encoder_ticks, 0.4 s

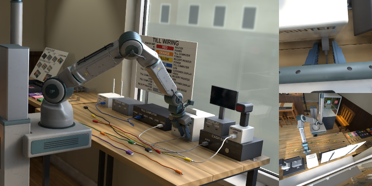R joints 51 50 32 99 -36 14 -1, 636 -244 855, 47 2 -88, 2 -100 -1, 28. Torso joints 521. Base. Camera -695 -1530 1410, 61 77 -19, 79 -61 7
2625,2618,2416,3174,1638,2211,2033,28,521,0,0,2048

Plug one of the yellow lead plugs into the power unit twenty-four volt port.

2658,2568,2473,3244,1641,2220,1994,28,521,0,0,2048
